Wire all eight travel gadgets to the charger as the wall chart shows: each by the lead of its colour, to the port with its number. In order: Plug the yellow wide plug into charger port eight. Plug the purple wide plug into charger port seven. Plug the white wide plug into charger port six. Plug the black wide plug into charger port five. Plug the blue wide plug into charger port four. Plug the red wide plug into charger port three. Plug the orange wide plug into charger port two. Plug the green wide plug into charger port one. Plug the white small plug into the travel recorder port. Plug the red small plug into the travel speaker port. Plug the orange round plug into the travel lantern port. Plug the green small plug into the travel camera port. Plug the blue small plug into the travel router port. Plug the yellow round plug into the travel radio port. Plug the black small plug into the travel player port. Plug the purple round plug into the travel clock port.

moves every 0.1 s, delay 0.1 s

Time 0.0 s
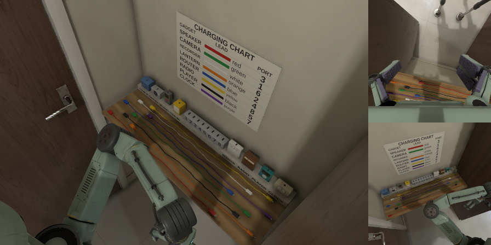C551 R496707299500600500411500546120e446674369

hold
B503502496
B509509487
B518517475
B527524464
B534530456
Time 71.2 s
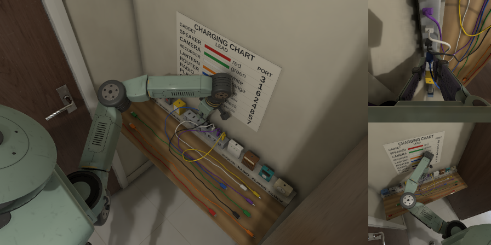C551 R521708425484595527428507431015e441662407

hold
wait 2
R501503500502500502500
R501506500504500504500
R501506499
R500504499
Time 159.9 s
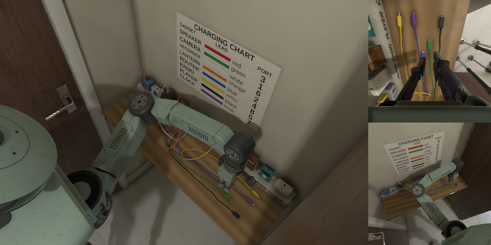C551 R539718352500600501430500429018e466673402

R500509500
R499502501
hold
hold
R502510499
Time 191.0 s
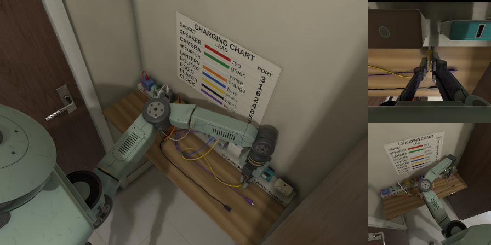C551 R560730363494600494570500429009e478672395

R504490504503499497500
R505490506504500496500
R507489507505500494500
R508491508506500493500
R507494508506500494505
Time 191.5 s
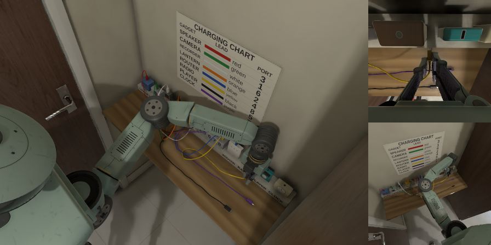C551 R562725365500600500571500429010e477668395

R505497506504500496500
R501497503502500498490
R495490498501503499500
R490479495500508501500
R488466497499520503500
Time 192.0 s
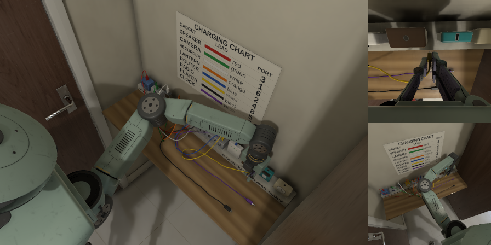C551 R561721365505600504568500427009e475665395

R490458502498533506500
R494464507498539508500
R499474510499539510500
R502481511501540511500
R504484512502541511500
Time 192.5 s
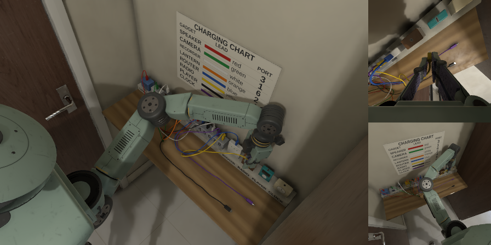C551 R558703368493600502510502401009e476661392

R505486512502540511500
R507487513503540511500
R511496518507538509500e516493479
R514505521510533507500e512495484
R512512517508522504500
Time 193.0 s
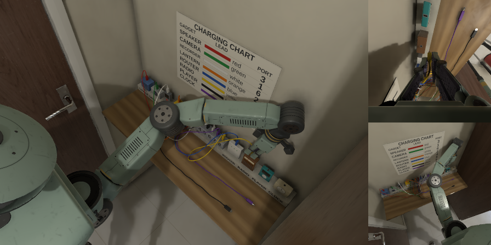C551 R562698376480596520440504420009e487660381

R508517511506512502500
R504513505503505500500
hold
hold
hold
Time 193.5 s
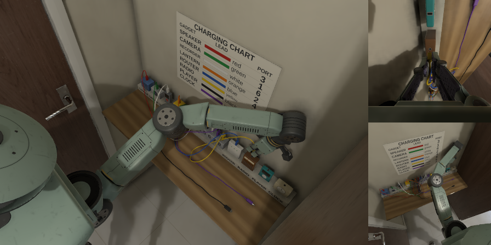C551 R565703381481594530428507431009e489661380

R500503499500500501500
R500505499
R500505499501500501500
R500504500
R500504500
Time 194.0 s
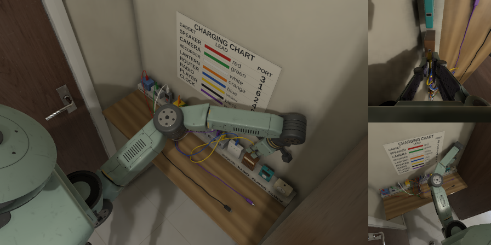C551 R565704380480593530428507431009e490662379

R500504500
R500505500
R500506500
R500510501
R500514502
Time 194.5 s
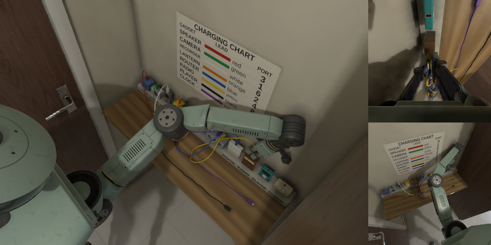C551 R565706380481593531428508431009e490662380

R499515502499500501500
R499517503
R500518502
R500517501
R500515501
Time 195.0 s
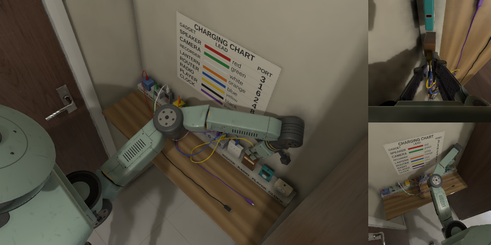C551 R565708380481593531428508431009e489663381

R500514502
R500509501
R500504500
R500503500
hold
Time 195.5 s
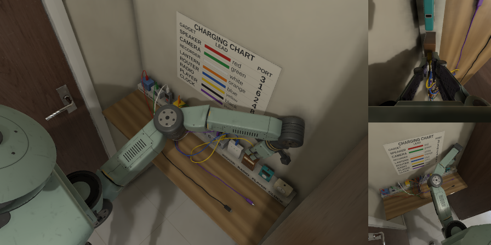C551 R565708380480593530428507431009e490663380

hold
R500503500500500500510
R500503500500500500509
hold
hold
R501494497
